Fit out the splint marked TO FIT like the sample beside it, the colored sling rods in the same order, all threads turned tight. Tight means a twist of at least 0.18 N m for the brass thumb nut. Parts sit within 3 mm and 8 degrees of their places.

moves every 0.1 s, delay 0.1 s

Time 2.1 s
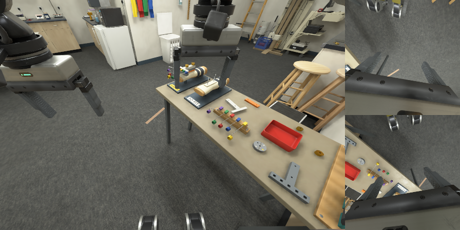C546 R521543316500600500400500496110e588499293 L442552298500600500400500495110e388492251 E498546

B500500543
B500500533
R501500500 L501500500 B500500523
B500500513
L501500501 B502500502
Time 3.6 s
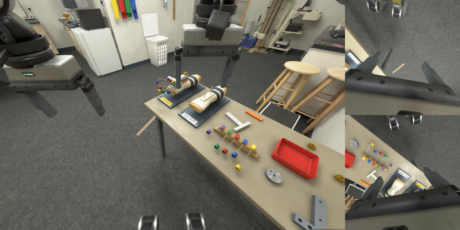C546 R521543316500600500400500496110e589499292 L443552298500600500400500495110e388491251 E498546

B545498460
R500500499 B534499470
B522499481
B509500492
R499499498 L499499498
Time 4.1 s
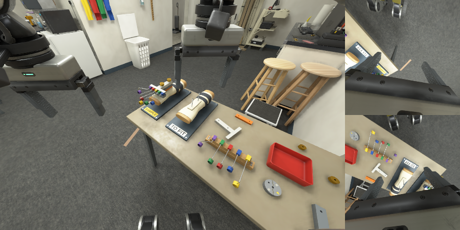C546 R521543316500600500400500496110e588500292 L443552298500600500400500495110e388491251 E498546

hold
hold
hold
hold
hold
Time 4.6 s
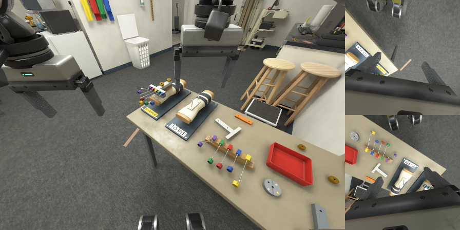C546 R521543316500600500400500496110e588500292 L443552298500600500400500495110e388491251 E498546

E498500
E481501
E452502
E422504
E405505
E409505
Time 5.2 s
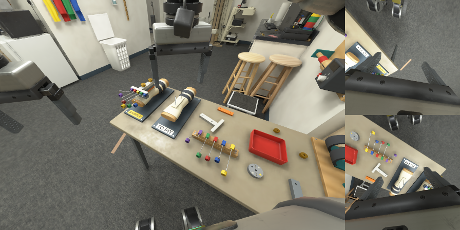C547 R497543318500600500405500470110e568499312 L426551280500600500405500469110e385491221 E483547

E434503
hold
hold
hold
hold
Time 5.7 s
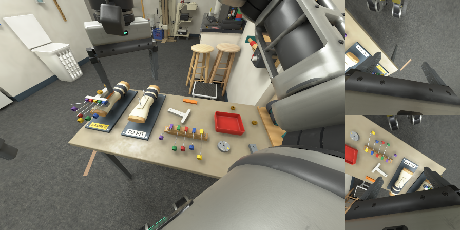C547 R477542314500600500414500449110e547499325 L416551261500600500414500449110e390491194 E469547

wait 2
R506508508500508500500
R513517518500517500500
R522528530500527500500
R528536539500536500460
R531540543500540500460
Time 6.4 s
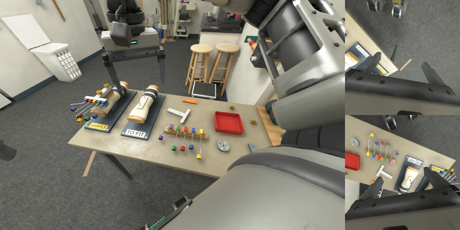C547 R483551324500600500403500477110e557505327 L416551261500600500414500449110e390491194 E469547

R531540544500541500460e530518501
R531540544500541500474e527516499
R532540543500541500500
R532541543501540500500
R531541544501540500500
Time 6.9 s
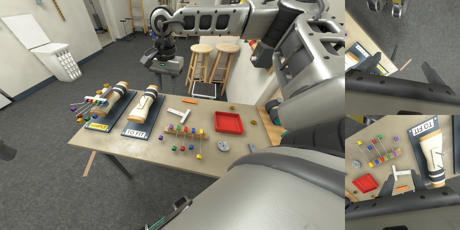C547 R500573347500600499414500550045e570515327 L416551261500600500414500449110e390491194 E469547

R531540544500541500500
R531540544500541500500
R531540543500541499500
R531540543501540499500e495514503
R531540544501540500500
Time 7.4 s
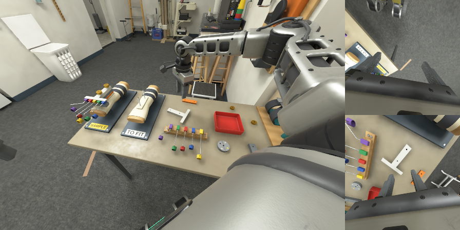C547 R517594370500600499472501596045e572525328 L416551261500600500414500449110e390491194 E469547

R529538542501539500500
R523531534501531500500
R515521524501522500500
R507510512501511501500
hold
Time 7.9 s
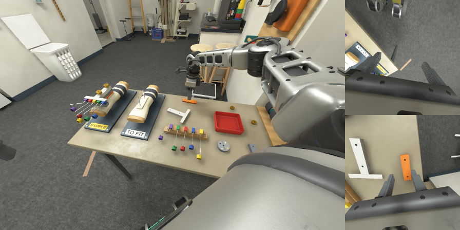C547 R529611387500600499528500596045e566533330 L416551261500600500414500449110e390491194 E469547

R499499500500500500500
R499499500
hold
R500502500
R500510502
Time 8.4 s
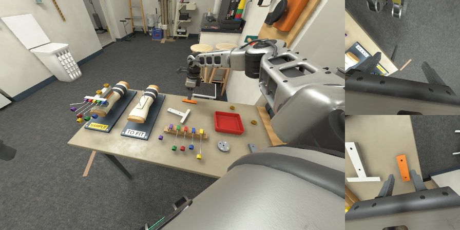C547 R529611388500600500528500596045e566533330 L416551261500600500414500449110e390491194 E469547

R501518503501500500500
R500522503
R500520502
R500514500
R500508500
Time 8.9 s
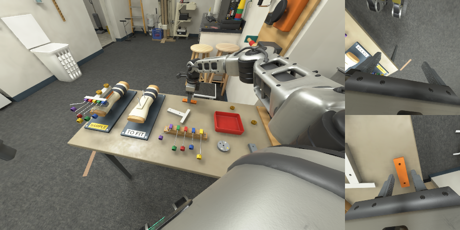C547 R530620389500600500528500596045e562538330 L416551261500600500414500449110e390491194 E469547

hold
R500501500
hold
hold
R500500500500500500467
hold
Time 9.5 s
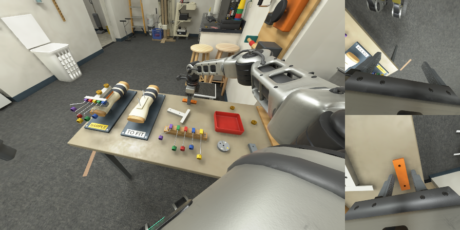C547 R530621389500600500528500596034e562539330 L416551261500600500414500449110e390491194 E469547

hold
hold
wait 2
R500487500
R498473499500498500500
R489459493500489500500
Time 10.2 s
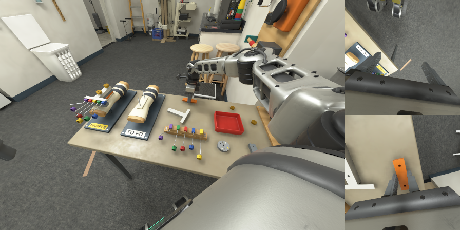C547 R529616389500600501527499596025e564536330 L416551261500600500414500449110e390491194 E469547

R477453486499478500500
R464455480499467500500
R456464475500459500500e493480501
R451472471500456500500e486482502
R450475470499456500500
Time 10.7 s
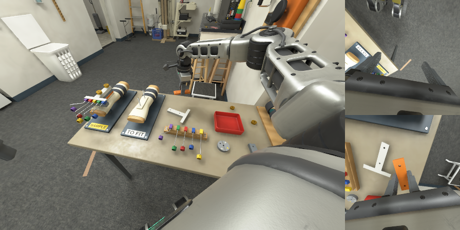C547 R510595378500600501467499594025e563524330 L416551261500600500414500449110e390491194 E469547

R449475471499457500500
R449475471500457500500
R449475471500456500500
R451476472500458500500
R460481477500466500500
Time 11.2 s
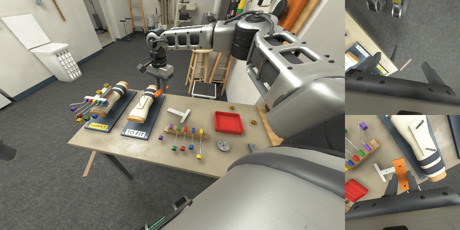C547 R483582362500600500409500542025e548519331 L416551261500600500414500449110e390491194 E469547

R473487484500476500500
R487494492499488500500
R496498498
hold
hold
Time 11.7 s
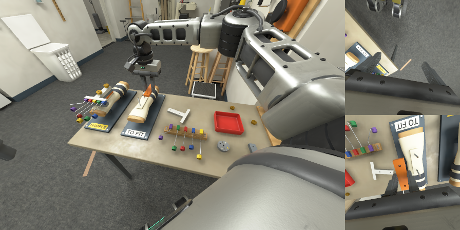C547 R476578358500600499402500521025e543518331 L416551261500600500414500449110e390491194 E469547

R483502503501500500500
R467504506
R467505506
R479506504
R491507502
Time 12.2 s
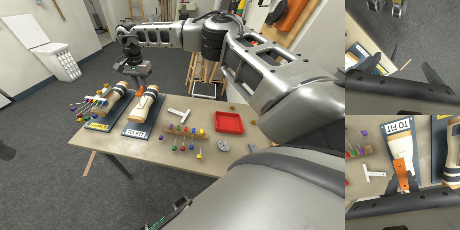C547 R465580360501600500402501521025e529520329 L416551261500600500414500449110e390491194 E469547

R497507501
R499508501
R500511500
R500517500
R500523500
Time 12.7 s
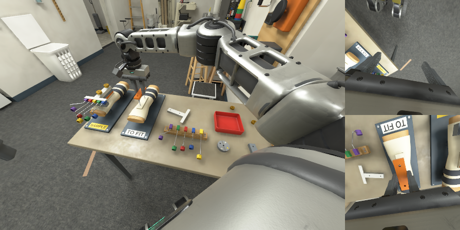C547 R464586360500600500402500521025e528523329 L416551261500600500414500449110e390491194 E469547

R500526500
R500524500
R500518500
R500511500
hold
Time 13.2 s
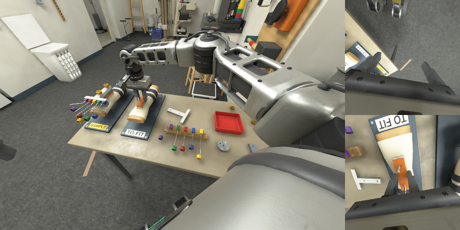C547 R464597360500600500402500521025e527529329 L416551261500600500414500449110e390491194 E469547

hold
R500501500500500500515
hold
hold
hold
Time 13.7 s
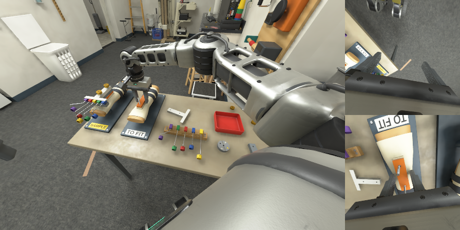C547 R464597360500600500402500521040e527529329 L416551261500600500414500449110e390491194 E469547

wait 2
R500487500e500490500
R501473499
R507456496500503500500
R517449492500508500500
R534463485500519500500
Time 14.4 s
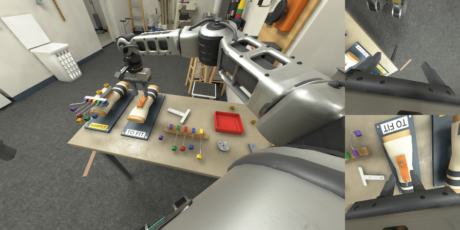C547 R467581358500600501403500526040e533519329 L416551261500600500414500449110e390491194 E469547

R549486477500530500505
R557504473499537500500
R559514471499539500500e563497496
R559519471499539500500
R560520471499539500500
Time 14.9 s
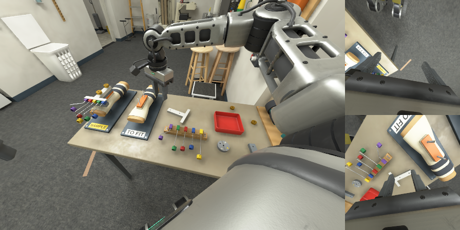C547 R495581345500600501437499578045e565515329 L416551261500600500414500449110e390491194 E469547

R560520471499539500500
R559519471499539500500
R560519472499539499500
R561520475499539499500
R562521482500539499500
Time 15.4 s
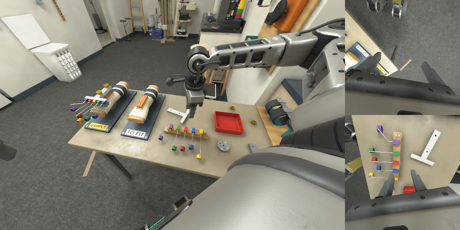C547 R527591330500600500504500600045e597524314 L416551261500600500414500449110e390491194 E469547

R563520490500539500500
R564519494499539500500
R565519495499539499500e536523439
R565517492500538499500
R564516487500538500500
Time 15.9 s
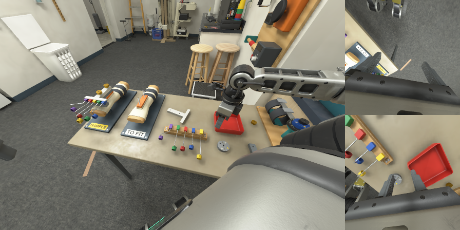C547 R561601326500600500569500573045e619536283 L416551261500600500414500449110e390491194 E469547

R561515477500538499500
R556515468500539499500e507513428
R544514456500538499500e500510425
R532514448500537500500e495494429
R523512455500530500500e494478448
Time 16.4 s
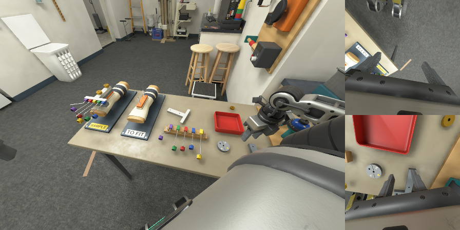C547 R587609307500600500599500511045e621540245 L416551261500600500414500449110e390491194 E469547

R518509468500522499500e495473469
R510505483499512500500e498480487
hold
R500500500500500500500
hold
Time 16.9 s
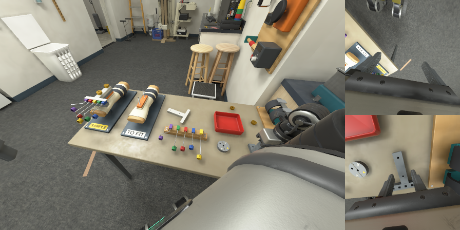C547 R592612298500600500599500490045e620533236 L416551261500600500414500449110e390491194 E469547

hold
R499508501e503494508
R498516501e504491515
R498520501e505491520
R499518501e504492519
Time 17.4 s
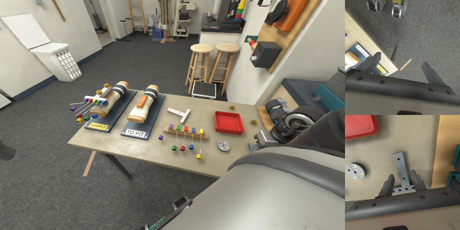C547 R592617298500600500599500490045e622529241 L416551261500600500414500449110e390491194 E469547

R500514500e503491516
R500508500e502493510
R500503500e501496504
R500501500
hold
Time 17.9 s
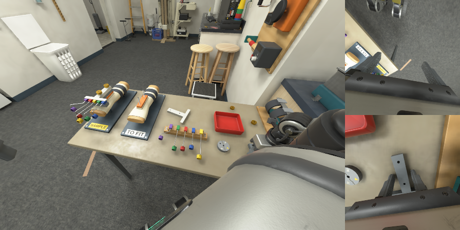C547 R591621298500600500599500490045e623527246 L416551261500600500414500449110e390491194 E469547

hold
R500500500500499500467
hold
hold
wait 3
R500486500
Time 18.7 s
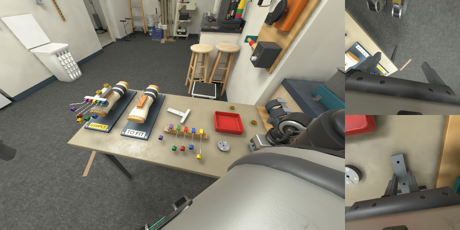C547 R591621298500600500600500491025e623527246 L416551261500600500414500449110e390491194 E469547

R499472503
R492460516500501500500e500493499
R484457532e503501519
R474465547500501500500e505508546
R464477553499502500500e502514567
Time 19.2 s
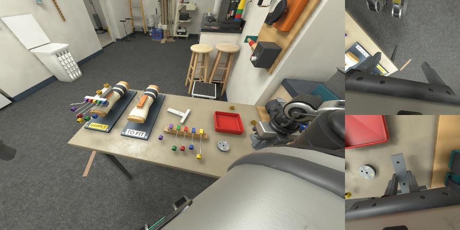C547 R587604308500600500599500490025e623526253 L416551261500600500414500449110e390491194 E469547

R451485547
R441488534500501500500
R434488521501502500500
R431487513
R430486507500502500500
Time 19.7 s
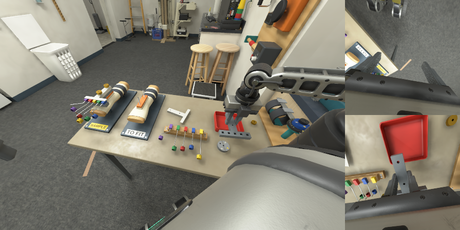C547 R558596326500600500599500486025e616530291 L416551261500600500414500449110e390491194 E469547

R430486505
R431485510500502501500
R433485518e446496553
R434485525500501501500e441493544
R435485529500501500500e438493538
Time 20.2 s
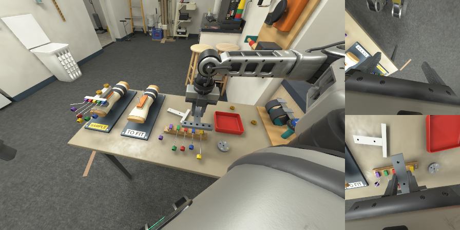C547 R522589333500600500599500484025e589529320 L416551261500600500414500449110e390491194 E469547

R436486530500502500500e436492530
R437486531e438492522
R437485531501502501500
R440486530
R451489524
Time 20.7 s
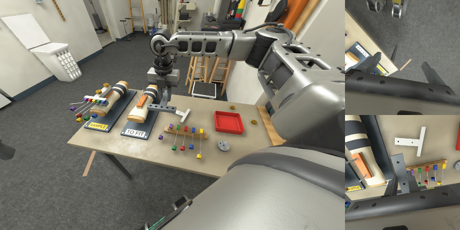C547 R488580349500600499598499480025e554525332 L416550261500600500414500449110e390491194 E469547

R466492517
R483496510501500501500
hold
hold
R501500500
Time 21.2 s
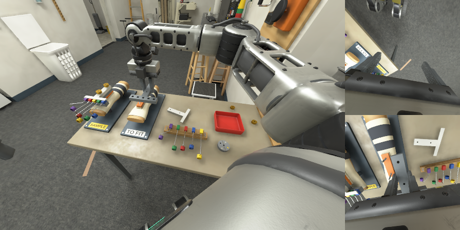C547 R475577355500600500598500480025e544524332 L416550261500600500414500449110e390491194 E469547

R497500501
R483501504
R469503506500501500500
R470505506
R480506505
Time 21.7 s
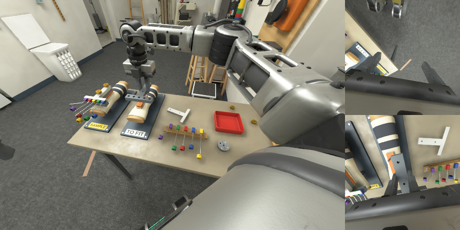C547 R467578357500600500598500479025e533525330 L416550261500600500414500449110e390491194 E469547

R491507503
R497507501
R499508500
R500510499
R500514499
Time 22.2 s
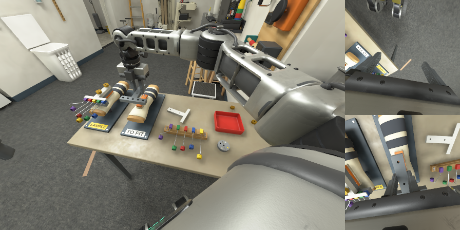C547 R463582358500600500598500479025e530527329 L416550261500600500414500449110e390491194 E469547

R501518500
R501520500
R500519500
R500514500
R500509500
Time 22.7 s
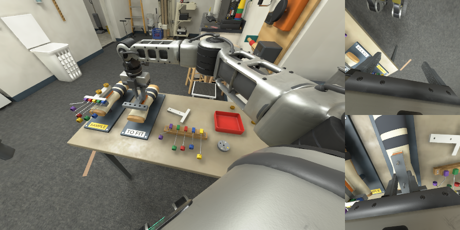C547 R463592358500600500598500479025e530532329 L416550261500600500414500449110e390491194 E469547

R500504500
hold
hold
R500501500500500500515
hold
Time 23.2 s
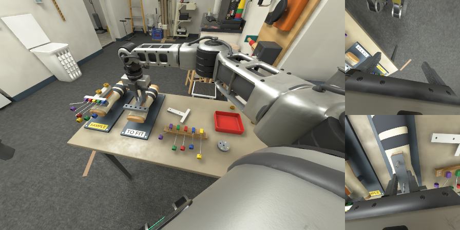C547 R463593358500600500598500479026e530532329 L416550261500600500414500449110e390491194 E469547

hold
hold
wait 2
R500486500
R501471499500499500500
R506454496500495500500
